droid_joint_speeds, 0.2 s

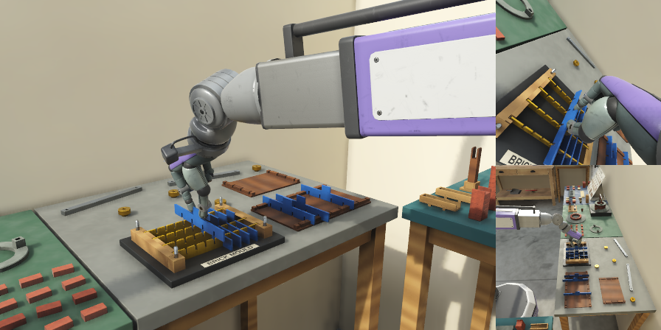R joints -18 82 93 -20 -47 14, 709 168 68, 4 -19 -98, 99 15 1, 4, tips 15 28 122, 16 62 122, 7 32 70, -8 28 64, -17 31 57. Torso joints 697. Base. Camera 70 438 337, 83 -49 -27, -51 -86 -1

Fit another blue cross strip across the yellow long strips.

[-0.01, 0.01, 0.015, -0.02, -0.08, 0.05, 1.00, 0.000, -0.017, 0.005, 0.000, 0.020, 0.000, 0.000, 0.002, 0.016, 0.002, 0.005, 0.007, 0.000, 0.004, 0.010, 0.000, 0.000, 0.000, 0.00]
